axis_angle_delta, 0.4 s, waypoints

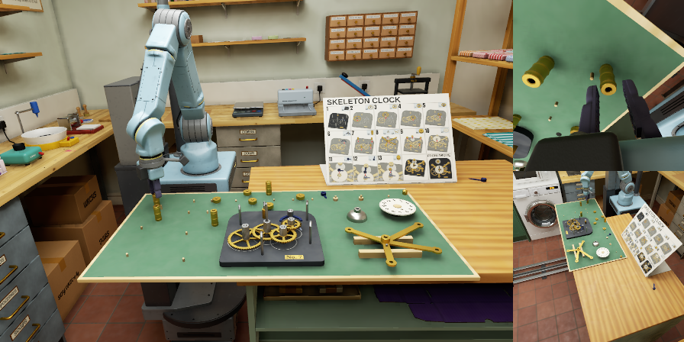R 15 -391 60, 0 1 -100, -66 75 1, 28. Base. Camera 366 -1273 482, -6 92 -38, 100 4 -5

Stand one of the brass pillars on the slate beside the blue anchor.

position: -0.2 0.2 -0.6; rotation: -0.11 -0.30 -0.95 0.4
base: 0.0 -0.1 0.0
